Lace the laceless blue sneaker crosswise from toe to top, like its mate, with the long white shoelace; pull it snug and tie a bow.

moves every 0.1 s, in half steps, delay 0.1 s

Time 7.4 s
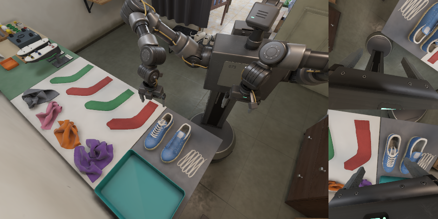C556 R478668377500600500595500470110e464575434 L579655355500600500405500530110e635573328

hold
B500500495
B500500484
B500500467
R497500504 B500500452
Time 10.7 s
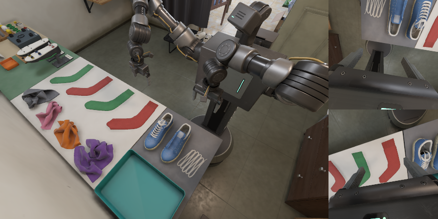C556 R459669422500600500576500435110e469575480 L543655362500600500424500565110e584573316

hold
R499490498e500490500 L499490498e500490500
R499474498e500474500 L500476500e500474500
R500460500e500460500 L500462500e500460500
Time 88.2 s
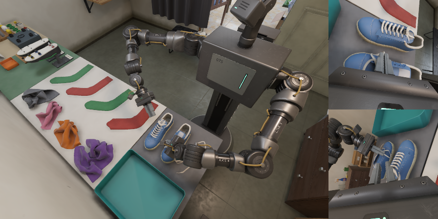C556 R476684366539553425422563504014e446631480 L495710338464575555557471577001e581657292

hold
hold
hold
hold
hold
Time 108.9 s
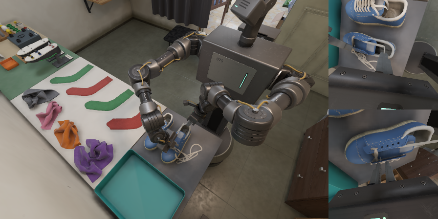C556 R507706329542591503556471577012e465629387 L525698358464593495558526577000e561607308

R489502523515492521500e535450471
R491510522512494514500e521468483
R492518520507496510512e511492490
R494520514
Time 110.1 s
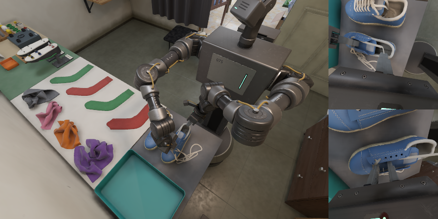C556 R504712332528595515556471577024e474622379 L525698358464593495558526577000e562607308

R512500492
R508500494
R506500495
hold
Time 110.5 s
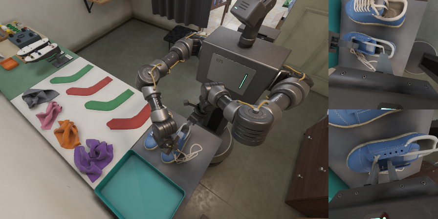C556 R506712330528595515556471577024e475623377 L525698358464593495558526577000e562607308

hold
hold
hold
R501500502500500500476
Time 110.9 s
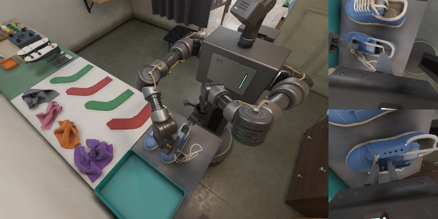C556 R506712330528595515556471577024e476623377 L525698358464593495558526577000e561607308

hold
R500500500
hold
hold
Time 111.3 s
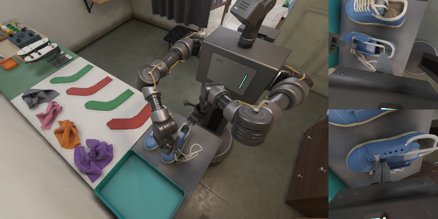C556 R506712330528595515556471577000e476623377 L525698358464593495558526577000e562607308

hold
hold
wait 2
R499500498
hold
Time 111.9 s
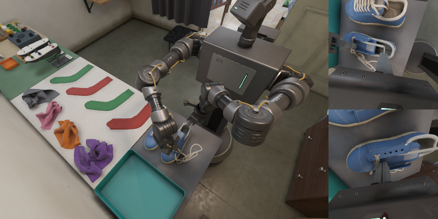C556 R506712330528595515556471577001e476623377 L525698358464593495558526577000e562607308

hold
hold
R496498502
R494498505
R490496507
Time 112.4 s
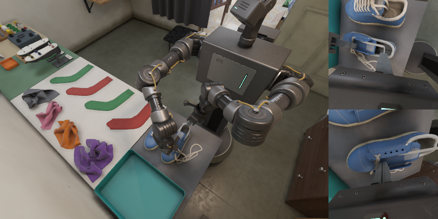C556 R506712330528595515556471577001e476623377 L525698358464593495558526577000e562607308

R487492509
R483484511
R481476512
R478464513
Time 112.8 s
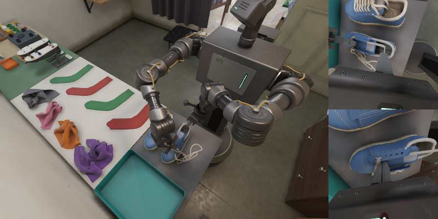C556 R504711332528595515556471577001e474622378 L525698358464593495558526577000e562607308

R475452517
R469440522e482448527
R464432527500498500500e483430533
R462426532497492499500e480426541
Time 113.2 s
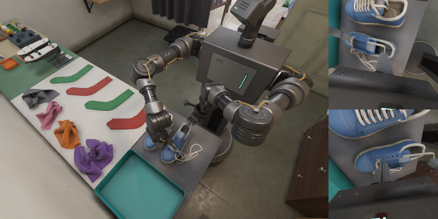C556 R499702335528595515556471577001e470615383 L525698358464593495558526577000e562607308

R462426535494486501500
R462432532487474502500
R463438530484466504500
R466444526479456504500
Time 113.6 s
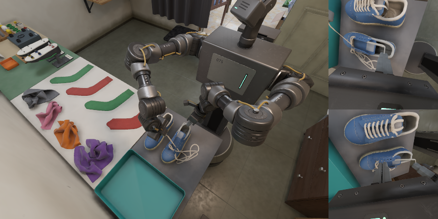C556 R491689341526596513549475583001e466602391 L525698358464593495558526577000e562607308

R470452524478450504500
R476472519479448508500
R479496513483450511500
R487526504485452514500
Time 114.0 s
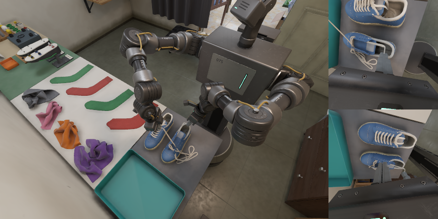C556 R485679346520598506521490597001e463593401 L525698358464593495558526577000e562607308

R494550496488454517500
R499568489491454518500
R500578482493454517500
R497580472494452514500
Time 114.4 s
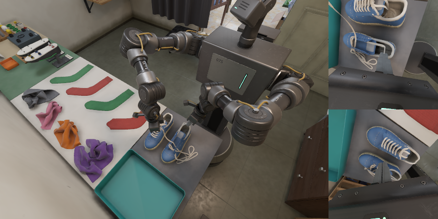C556 R483687345508600503489498599000e463595400 L525698358464593495558526577000e562607308

R496580464496450509500
R492576457496448506500
R491574451499450503500
R487570451498456501500
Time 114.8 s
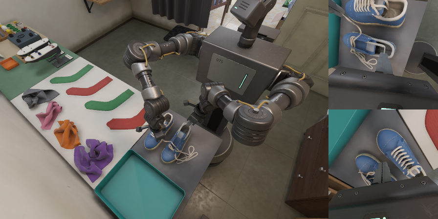C556 R483703339501600501457500590001e466603391 L525698358464593495558526577000e562607308

R486568453500462500500
R483564457498472501500e513566471
R480562461498478501500e513568473
R479558466498486501500e513562478
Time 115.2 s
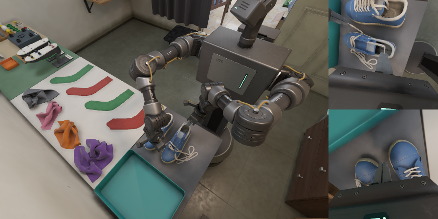C556 R480716330500600501435499576001e471614382 L525698358464593495558526577000e562607308

R480550470500490500500e517554476
R488542477500492500500e515550481
R491532482e511542486
R495522489e509524491
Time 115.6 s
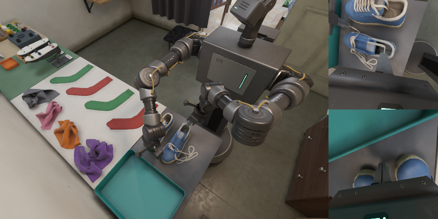C556 R476726324500600501429500570001e475626377 L525697358464593495558526577000e561607308

R496512496498500501513
hold
R500502500
hold
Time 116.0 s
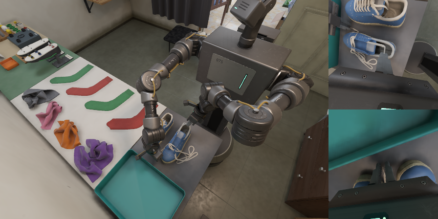C556 R475730322500600500428500570013e476629377 L525698358464593495558526577000e562607308

hold
hold
R500496500
R500482500
R500466500
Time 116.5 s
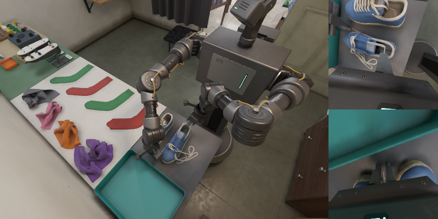C556 R475730322500600500428500570013e476629377 L525698358464593495558526577000e562607308

R500456500
R500458500
R500474500
R500488500
